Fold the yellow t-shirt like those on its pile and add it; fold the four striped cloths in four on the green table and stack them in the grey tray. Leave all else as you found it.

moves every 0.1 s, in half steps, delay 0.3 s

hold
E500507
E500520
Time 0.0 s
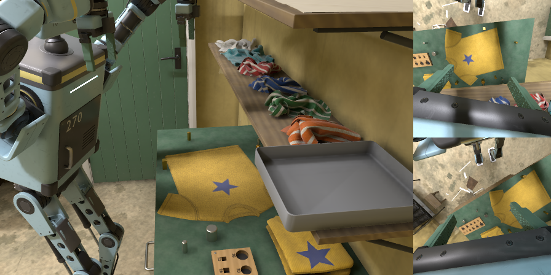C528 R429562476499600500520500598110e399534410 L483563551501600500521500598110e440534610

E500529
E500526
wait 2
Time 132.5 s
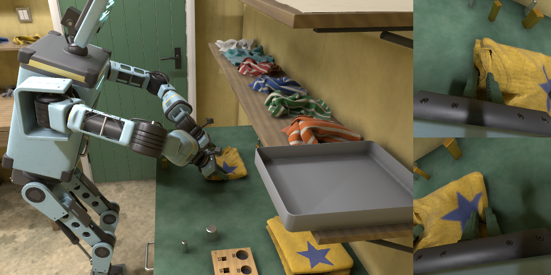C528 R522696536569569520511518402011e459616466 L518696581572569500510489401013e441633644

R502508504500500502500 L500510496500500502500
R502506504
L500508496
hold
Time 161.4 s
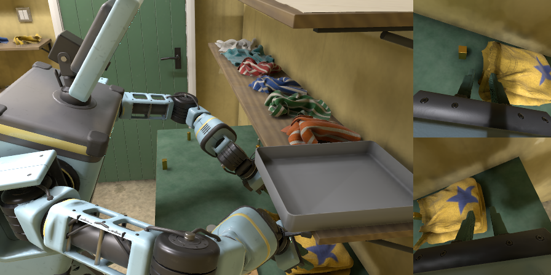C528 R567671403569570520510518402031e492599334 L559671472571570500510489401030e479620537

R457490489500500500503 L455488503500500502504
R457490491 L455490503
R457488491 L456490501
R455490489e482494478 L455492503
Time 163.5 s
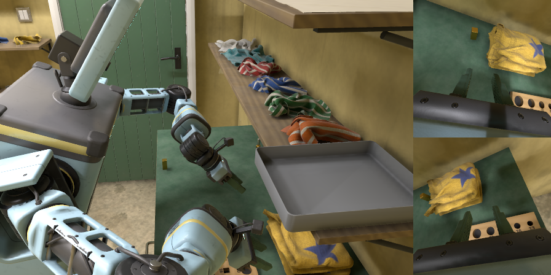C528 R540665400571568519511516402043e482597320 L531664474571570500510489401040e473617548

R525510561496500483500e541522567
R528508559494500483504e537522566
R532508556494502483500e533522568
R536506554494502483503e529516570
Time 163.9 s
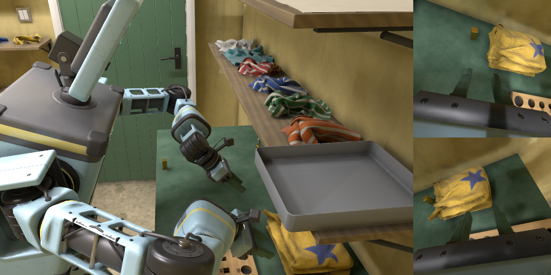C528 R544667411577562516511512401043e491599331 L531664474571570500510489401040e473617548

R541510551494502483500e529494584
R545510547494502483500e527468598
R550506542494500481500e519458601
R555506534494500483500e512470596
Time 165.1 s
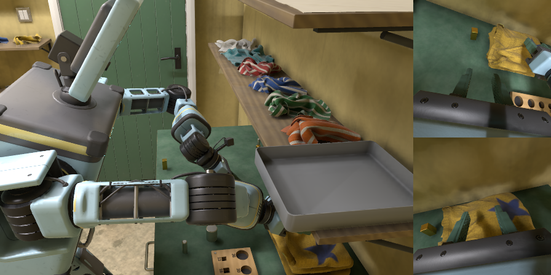C528 R577671437591541510511500401051e503599376 L531664474571570500510489401040e473617548

R517526508
R506520503
R502512500
hold
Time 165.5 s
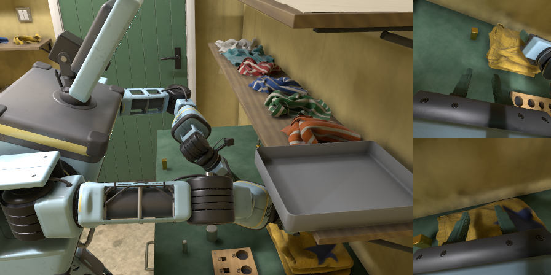C528 R587674440591541510511500401051e503605382 L531664474571570500510489401040e473617548

hold
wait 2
R500504500
R500508500
R500512500
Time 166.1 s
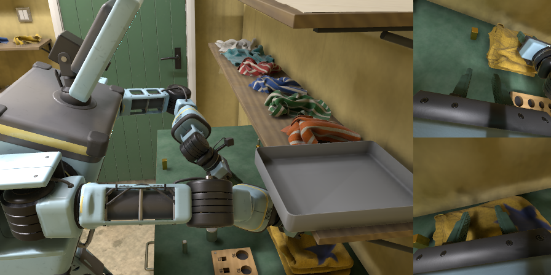C528 R587677440591541510511500401051e503608383 L531664474571570500510489401040e473617548

R500512500500500498497
R500512500
R500510500
R500510500
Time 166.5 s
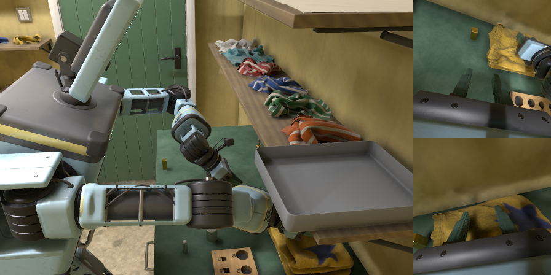C528 R587678440591541510511500401051e502609384 L531664474571570500510489401040e473617548

R500512500
R500512500
R500512500500500500503
R500514500
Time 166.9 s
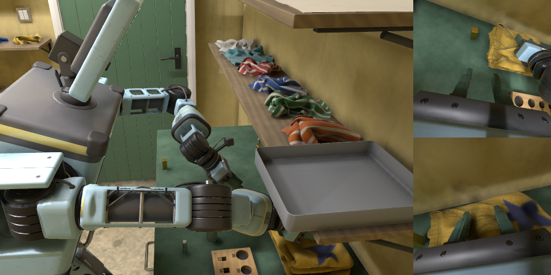C528 R587680440591540510511500401048e502612384 L531664474571570500510489401040e473617548

R500514500
R498514500500500502497
R500500500500500500500
R500498500
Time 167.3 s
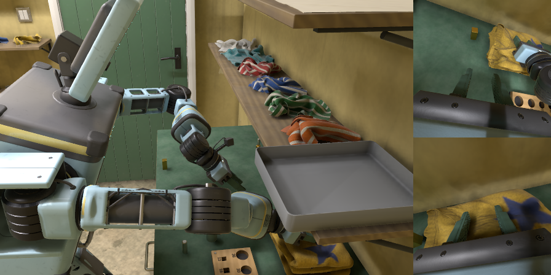C528 R588683440591540510511500401051e502614385 L531664474571570500510489401040e473617548

hold
hold
hold
hold
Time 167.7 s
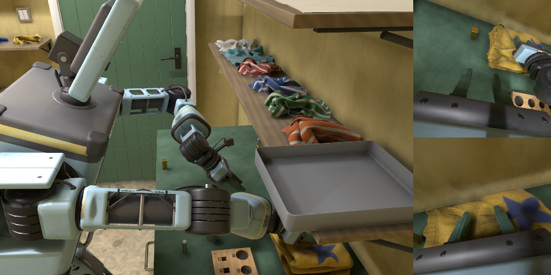C528 R588683440591540510511500401048e502614385 L531665474571570500510489401040e473617548

R498494500500500502503
R498482500
R498468498502500502497
R494460497502500504500
R477460489499500506500
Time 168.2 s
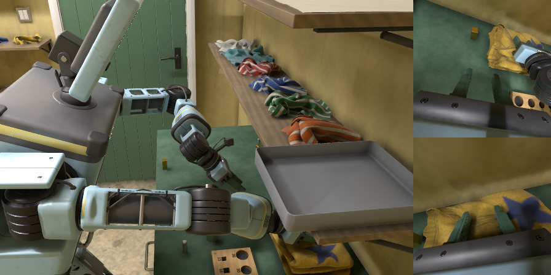C528 R587682440591540510511500401051e502614384 L531664474571570500510489401040e473617548

R457466485499500506500e504448468
R446476478499500506500e502452464
R442484475499500506500e498462462
R441488473499500508503e496466459
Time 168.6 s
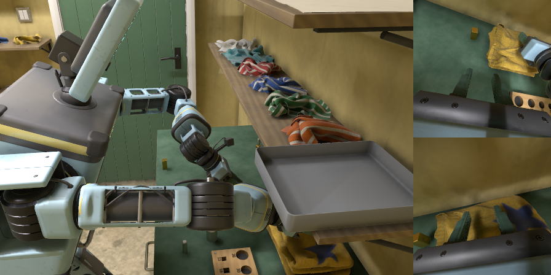C528 R585675439590543510511500401048e503606380 L531664474571570500510489401040e473617548

R441486471499500508500e496466463
R441490469499502510500
R443486468499502510500
R443486466499500510500e490486443
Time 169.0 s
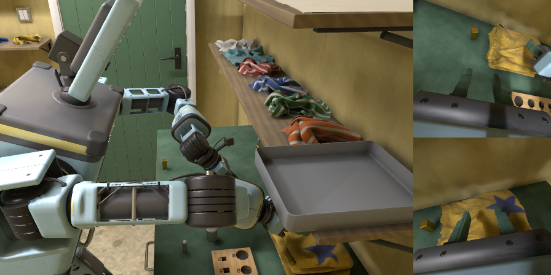C528 R573670434588547510511501401048e503597372 L531664474571570500510489401040e472616548

R446488462499500510500e488492440
R448488460499500510500
R450488460499500510500
R450490458499500512500e482496442
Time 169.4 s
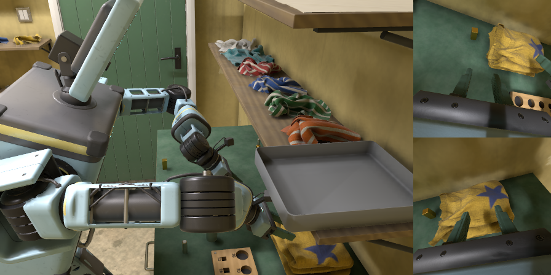C528 R559667427584553509511500401051e501592361 L531664474571570500510489401040e472617548

R452490457499500512500e480502441
R458492459499500508500
R467492468499500506500
R476496477499500506500
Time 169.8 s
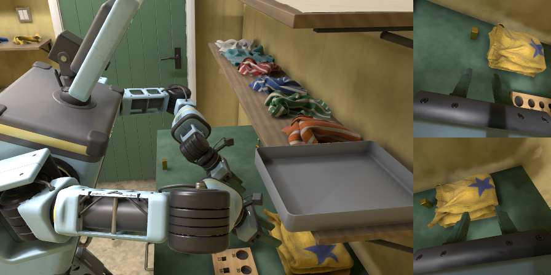C528 R548665418580560509511500401051e498589349 L531664474571570500510489401040e472617548

R484498482e489504475
R491500489500500502500e492508481
hold
hold
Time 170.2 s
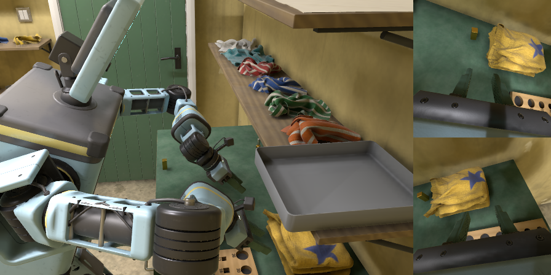C528 R540663411576564509511501401051e494588340 L531664474571570500510489401040e473617549

hold
R491492505500500504497 L494490501502502500500
R483480510497498506496 L488478503
R474468515497496510500 L481466506504504502500
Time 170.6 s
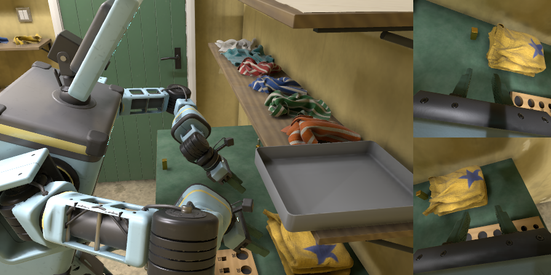C528 R539663409576565509511501401051e493589338 L531664474571570500510489401040e472616548

R466460518498496514496 L477456510506504505500
R459446524498494518500e489448507 L473442511508506505500
R457436527496492520497e485436510 L473430511509508505500e495478508
R465426528496492520500e481436510 L478424514509508505500e492444513
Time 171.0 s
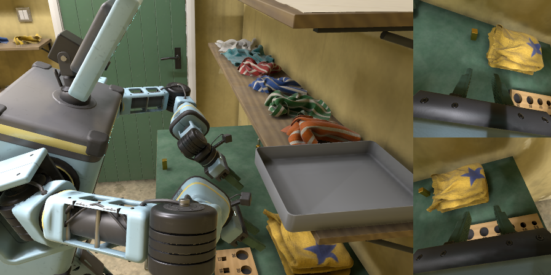C528 R536659411572568509512500401047e492586338 L528660475570571500508491401040e472614550

R477420528496492518500e479442508 L486422515507508507500e491428513
R489416525497490512500e477450504 L494420513506508505500e486440515
R496416520499490506500e476458499 L498422514502506504500
R500414518500492504500e476462497 L502420514500506504500
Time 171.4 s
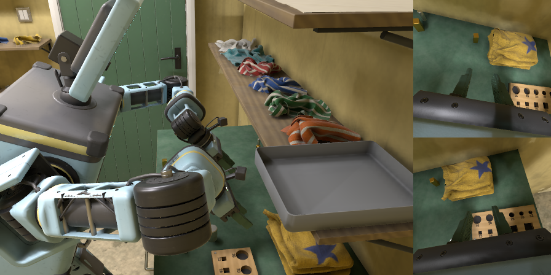C528 R527646417562578511518500402040e489573340 L523646477568573501503498400040e471605553

R500410516500494502500e478464500 L502420514500506504500
R500410514498492502500e478464502 L502420514500506504500
R500412514498492502500 L505422513500506504500
R500416518500490504500 L507424513502506504500
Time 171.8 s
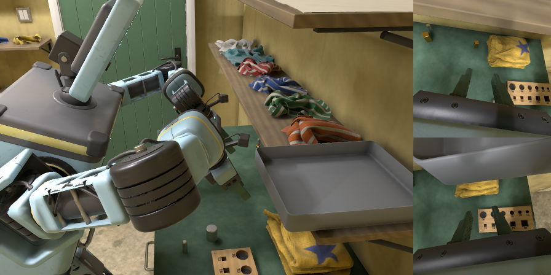C528 R525627422555582514525500403040e484563340 L522628480565576499498500400040e467594556

R502416522500488502500e499494508 L509422511502508504500
R511434529500482500500e511506511 L517436506500512504500
R522458535502476498500 L532452502500516502500
R548474538503472494500 L550464500500518500500
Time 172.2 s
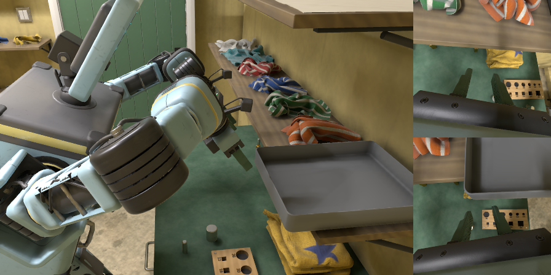C528 R525607425553583517531500405040e480557341 L523610484563578496493500400040e464586557

R572484538503472494500 L565476497500518500500
R582490537503476494500 L573486496500516500500
R583494535505478494500 L573490494500514500500
R573496530503482494500 L561494495500512498500
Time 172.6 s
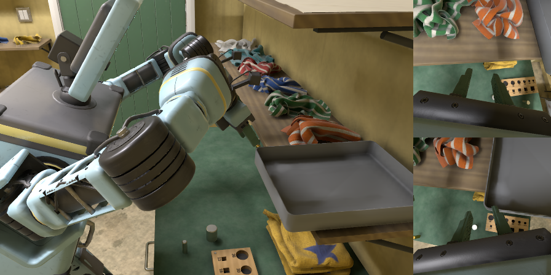C528 R530596432550582527547500412040e483559344 L529599484560579489482500402040e465583556

R560496523503486494500 L549496495500508498500
R544496517502490496500 L537498496500506498500
R531500511502494498500 L527498497500504500500
R515500506500496498500 L514500498
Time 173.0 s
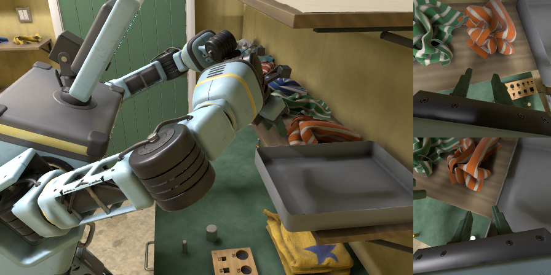C528 R548595440547580537561500421040e490565351 L544596483558579482471500404040e470583550

hold
hold
hold
R504502504500500502500 L506500501500504500500
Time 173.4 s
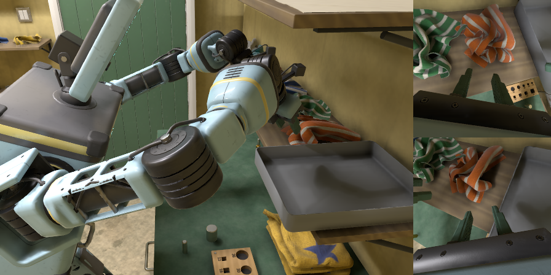C528 R555594443546579540566500425040e492567355 L550596482558579480468500405040e472584547

R509504511498498504497 L512502501500508500497
R512506517496496504500 L516504500498512500500
R514510522493496505496 L520508498498516498497
R517514526493494507500 L527512497500520498500
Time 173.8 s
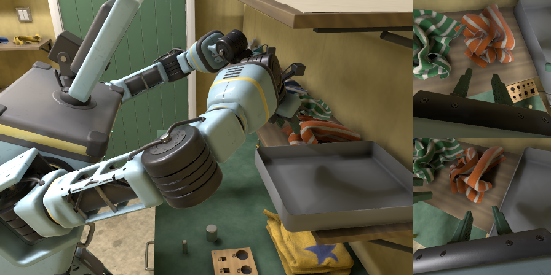C528 R555594443546579540566500425040e492567356 L551596482558579480467500406040e472584547

R521518530491492509497 L529516495500524500496
R521524528489492511500 L529520493500526500500
R519528526489492511500 L527526493500528500500
R515532524491492509500 L521528490500524500500
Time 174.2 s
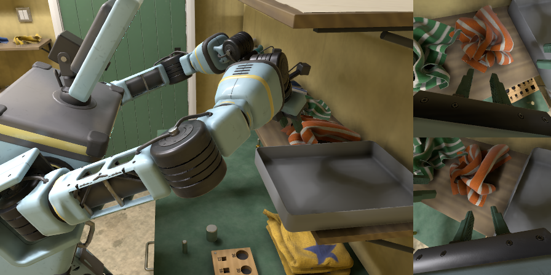C528 R558596448541583538569500427035e495568364 L555597482555579473456500410034e474586545

R514534520493494507500 L517532490500518500500
R513532513 L513530489500510498500
R509528509498500500500 L511526493500504498497e502508498
R506522505 L507520495500500500497
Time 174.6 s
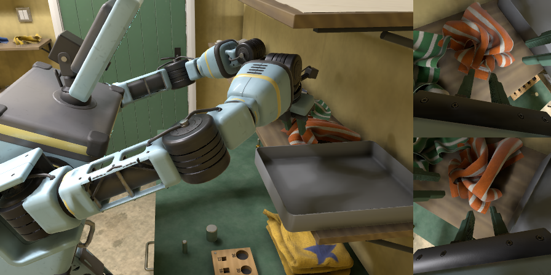C528 R562603454531589534573500432032e497572377 L561603480549579463439500421030e477590542

R502516504 L502514496
L500508496
hold
hold
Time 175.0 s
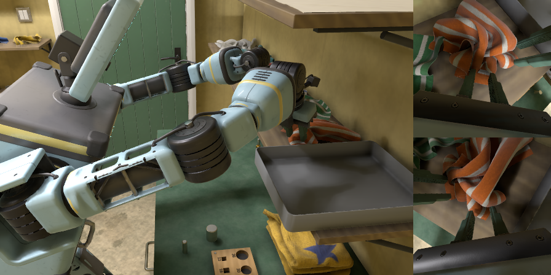C528 R564609456529590533574500433032e498575381 L564609479547579460435500424027e478593541

hold
R500504500 L500506500
R500510498 L498510498
R500514498 L498512498
R500510498 L498510498
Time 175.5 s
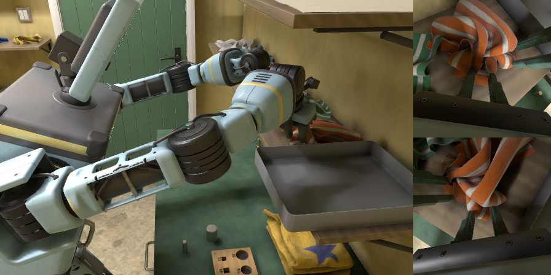C528 R564610456529590533574500433032e498575381 L564610478547579460436500423027e478593541

R500506500
hold
hold
hold
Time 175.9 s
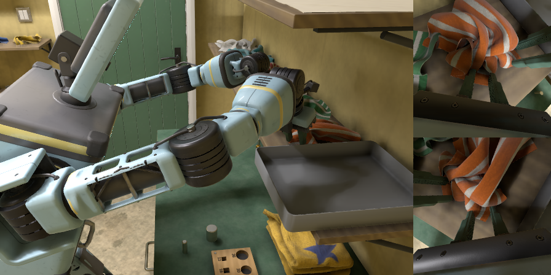C528 R564612456530590533574500433032e499576380 L563612478548579460436500423027e478594542

hold
R500502500 L500504498
R500504500 L500506498
R500506498
R500506498
R500506500
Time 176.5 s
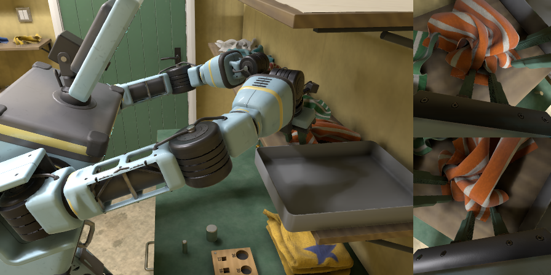C528 R564613456530590533574500433032e499577380 L563612478548578460436500423027e478594542

R500508500
hold
hold
hold
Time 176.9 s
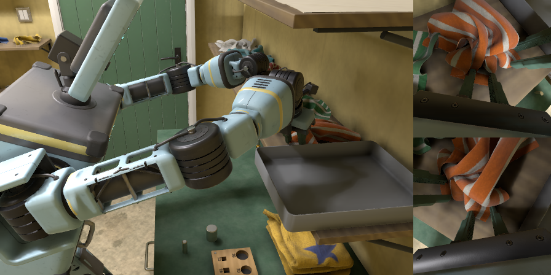C528 R564613456530590533574500433032e499577380 L563612478548578460436500423027e478594542

hold
hold
R502506498500498500494 L500508500500500502495
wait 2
L502506500
R502508500498500502494 L502506498500500502496
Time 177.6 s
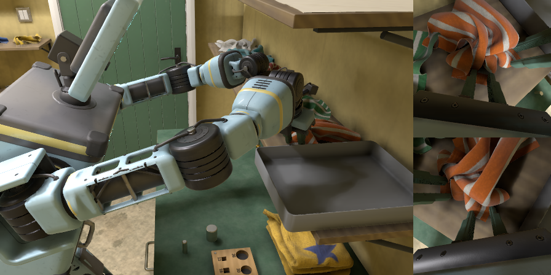C528 R564613456530589534575500433026e499577379 L563612478548578460436500423022e478595542

hold
hold
hold
R502506500500500500495 L500508500502500500495
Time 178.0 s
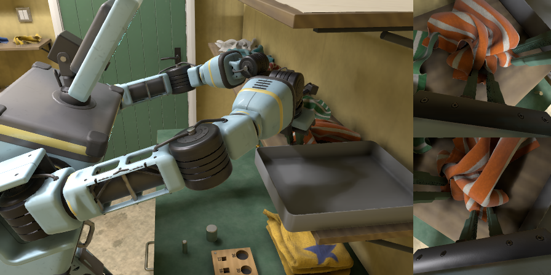C528 R564613456529590533575500433020e499577379 L563612477548578460436500423018e478595542

hold
R502508498 L502508500500500502500
hold
R502508500498500500494 L502506498500500502496
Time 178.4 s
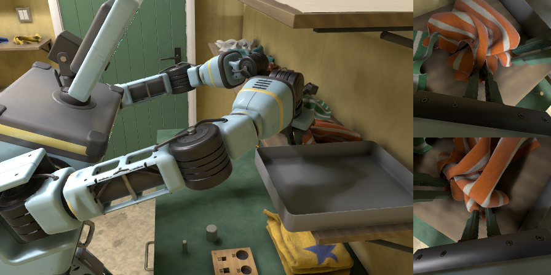C528 R564613456529590534575501434015e499577379 L563612478548578460436501423014e478595542

hold
L502508498
hold
R504508498498500502495 L502508500500500502495
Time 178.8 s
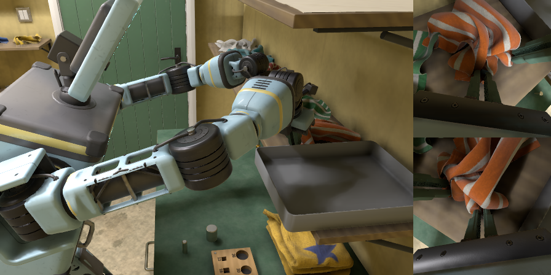C528 R564613456530589534575500434008e499577379 L563612478548578460436500423010e478595542

L502508500500500502495
R504508498500502500500 L502508500
hold
hold
L502508500502500502490
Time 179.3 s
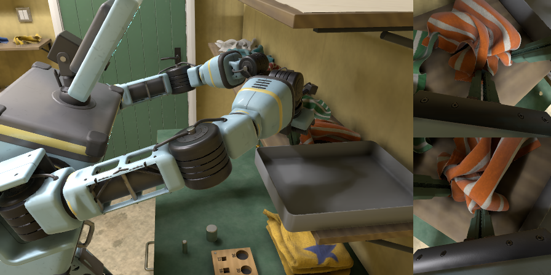C528 R563613456529590533575500434002e499577380 L563612477548578460436500423006e478595542

hold
hold
hold
hold
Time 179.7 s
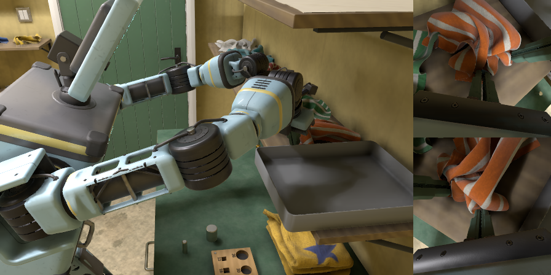C528 R563613456530589533574500433002e499577379 L563612478548578460436500423002e478595542

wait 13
R504510498
hold
R504508498
hold
hold
hold
hold
hold
R504510498
hold
R504508498
hold
hold
hold
hold
R504510498
hold
R504508498
hold
L502510498
hold
L502508500
R504510498
hold
hold
R504508498
hold
hold
hold
R502504498 L500504500
R500498496498500500500 L498498500
R496488496 L494488501
R490478497 L490478503
R486468496500502498500 L487472507500496500500
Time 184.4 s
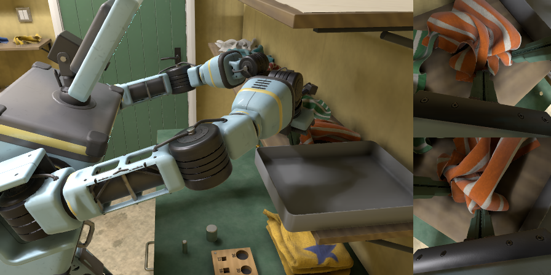C528 R563613456530590533574500433002e499577379 L563612478548578460436500423002e478595542

R486466496502502496500 L485472510500494500500
R486466496504502496500 L484470514500494500500
R487468494504502496500 L484472518
R487468494504502496500 L482472518500496502500
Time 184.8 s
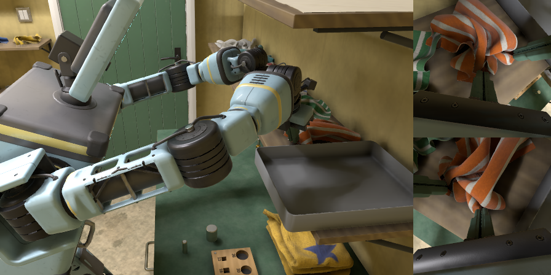C528 R562609455530590533574499433002e498575378 L561608478548579461437500422002e477592543

R485470494504504498500 L480474520500494502500
R485472492504504498500 L480474520502494500500
R483474494502502496500 L480476520500494500500
R483474494502504496500 L478476520500494500500
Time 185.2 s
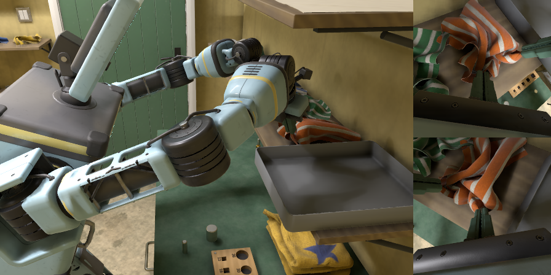C528 R559601454534587535573499432002e497571374 L557601482549579463440499420002e474589545

R483476494504504496500 L477476522500494500500
R483478494504504496500 L477478522500494500500
R483478492 L479480522500494500500
R483480494502504498500 L477480522500496500500
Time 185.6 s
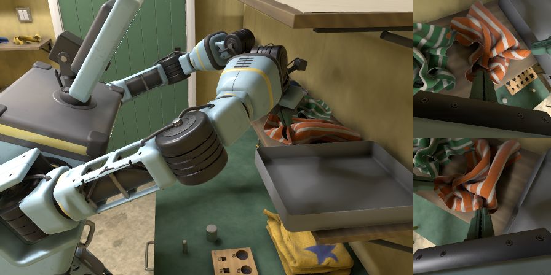C528 R555595452537586536571499429002e495567369 L552595486551579465444500417002e471587549

R483482494502504496500 L477480526500496502500
R481482492504504496500 L477482526500494502500
R481484492 L477484524500494500500
R485488494502502498500 L478486520500496500500
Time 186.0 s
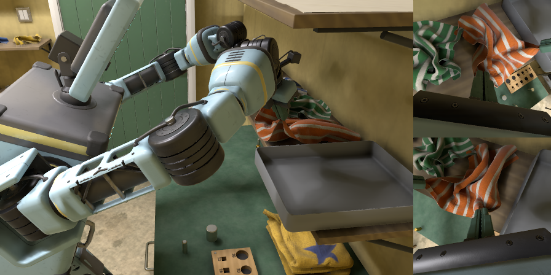C528 R551590451540584537569499427002e493565366 L547590491552579467447500415002e468585553

R486490496502502498500 L482488518500496500500
R490494497502502498500 L489492513
R494496497 L493496509
R496498498500502500500 L495498506
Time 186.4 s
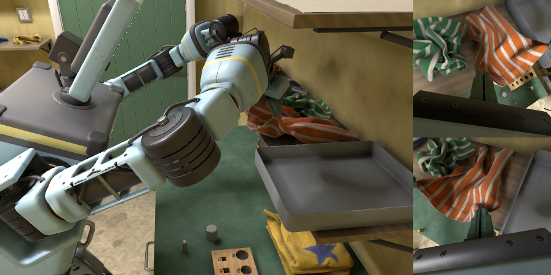C528 R547587449543582538567500426002e491562362 L542587496553579469450500413002e464584557

L498500502500498500500
hold
hold
hold
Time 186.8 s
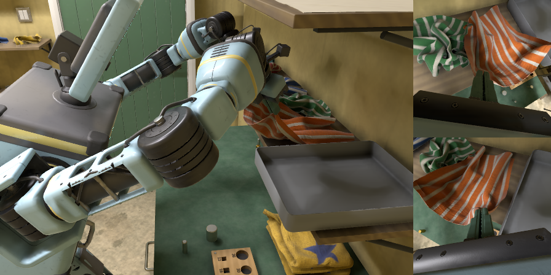C528 R546585449544581538566500425002e491562360 L540585499553579470451500413002e462583559

hold
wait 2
R496498500 L496496502
R490492497 L490492503
R483486492500502498500 L481486504500498500500
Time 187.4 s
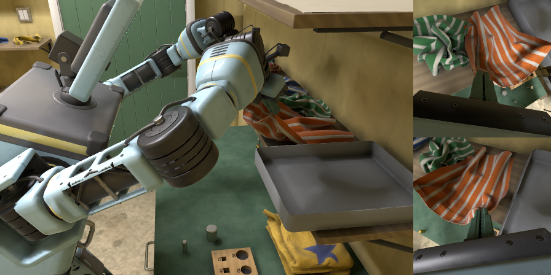C528 R546585449544581538566500425002e491562360 L540585499554579470452500412002e462583559

R477482491502504498500 L475482505502496500500
R469478491502504498500 L469478509502496500500
R465476488502504500500e482478484 L465476510500496500500
R465474486502504500500 L463474510500494500500
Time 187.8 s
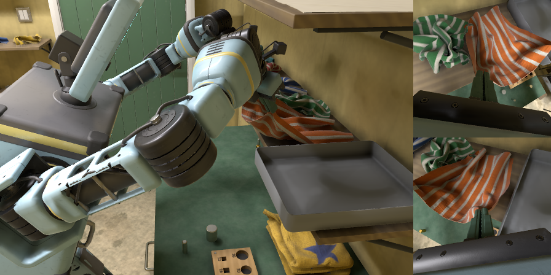C528 R543583448545581538565499424002e490561359 L537583499554579471452500412002e461583559

R463474488500504498500 L461472510
R463474488500504498500 L463472510500496500500
R465476488502504498500 L463474510500496500500
R471478489502504500500 L467478508500496500500
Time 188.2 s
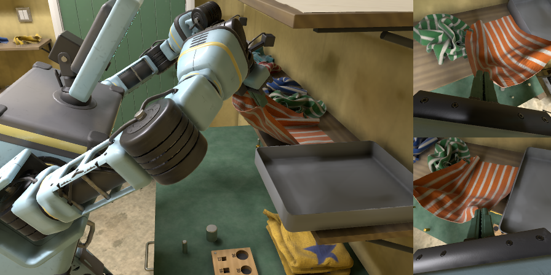C528 R535578445547580538563500422002e486557355 L529578501555579473456501410002e457580562

R477482489500504500500 L473482507500496500500e483484506
R481486494 L481486504
R486490496500502500500 L488490503500498502500
R494494497 L494494503
